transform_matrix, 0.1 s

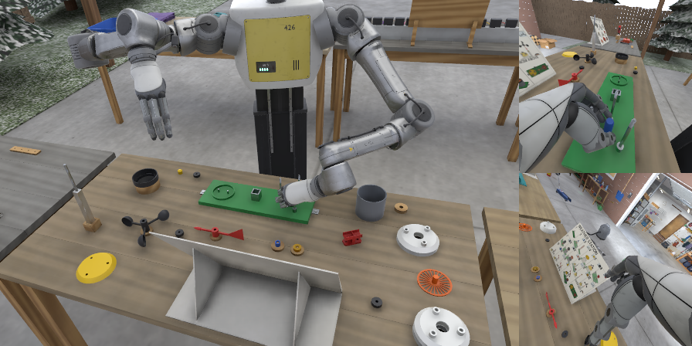R 566 -301 413, 0 0 -100, 97 26 0, 104, tips 9 -10 133, 25 112 135, 6 113 135, -11 113 131. L 454 18 60, -64 -10 -77, -21 98 5, 27, tips 15 -28 134, 25 -71 135, 7 -72 135, -11 -66 131. Base. Camera 1393 -18 847, -80 -5 -59, -1 100 -7
right matrix: -0.259 0.966 -0.001 0.566 0.966 0.259 0.004 -0.301 0.004 0.000 -1.000 0.413; gripper: 0.104; thumb: 0.009 -0.010 0.133; index: 0.025 0.112 0.135; middle: 0.006 0.113 0.135; ring: -0.011 0.113 0.131
left matrix: -0.743 -0.209 -0.636 0.454 -0.191 0.977 -0.098 0.018 0.641 0.049 -0.766 0.060; gripper: 0.027; thumb: 0.015 -0.028 0.134; index: 0.025 -0.071 0.135; middle: 0.007 -0.072 0.135; ring: -0.011 -0.066 0.131
base: 0.000 0.000 0.000

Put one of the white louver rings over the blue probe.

right matrix: -0.260 0.966 -0.001 0.565 0.966 0.260 0.004 -0.301 0.004 0.000 -1.000 0.414; middle: 0.007 0.113 0.135
left matrix: -0.743 -0.210 -0.636 0.454 -0.191 0.977 -0.098 0.018 0.641 0.049 -0.766 0.060; thumb: 0.015 -0.029 0.134; index: 0.025 -0.073 0.135; middle: 0.007 -0.073 0.135; ring: -0.011 -0.073 0.131
